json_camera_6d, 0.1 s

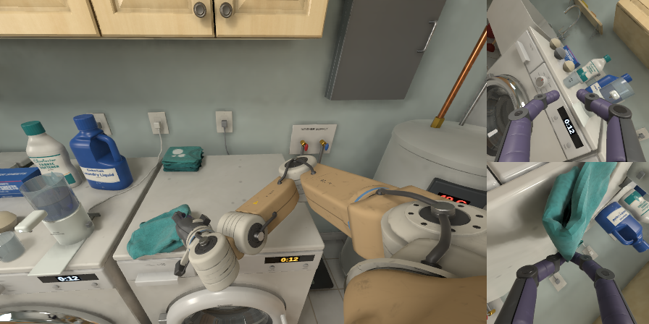R -156 152 530, -46 -5 89, -75 -51 -42, 0, tips 0 -9 147, 0 8 148. L -536 313 296, -59 -36 72, 43 -90 -9, 24, tips 0 21 146, 0 -20 146. Base. Head -45 31. Camera 500, 0 -85 -52
{"right": {"position": [-0.156, 0.152, 0.530], "rotation": [-0.475, 0.856, -0.202, -0.749, -0.514, -0.418], "gripper": 0.000, "thumb": [0.000, -0.009, 0.147], "index": [0.000, 0.008, 0.148]}, "left": {"position": [-0.536, 0.313, 0.296], "rotation": [-0.682, -0.260, -0.683, 0.432, -0.897, -0.090], "gripper": 0.024, "thumb": [0.000, 0.021, 0.146], "index": [0.000, -0.020, 0.146]}, "base": [0.000, 0.000, 0.000], "head": [-0.780, 0.549]}

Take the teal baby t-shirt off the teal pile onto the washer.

{"right": {"position": [-0.141, 0.161, 0.538], "rotation": [-0.491, 0.846, -0.209, -0.732, -0.531, -0.428], "gripper": 0.000, "thumb": [0.000, 0.016, 0.133], "index": [0.000, -0.028, 0.126]}, "left": {"position": [-0.536, 0.313, 0.296], "rotation": [-0.682, -0.259, -0.683, 0.432, -0.898, -0.090], "gripper": 0.024, "thumb": [0.000, 0.021, 0.146], "index": [0.000, -0.020, 0.146]}, "base": [0.000, 0.000, 0.000], "head": [-0.779, 0.549]}
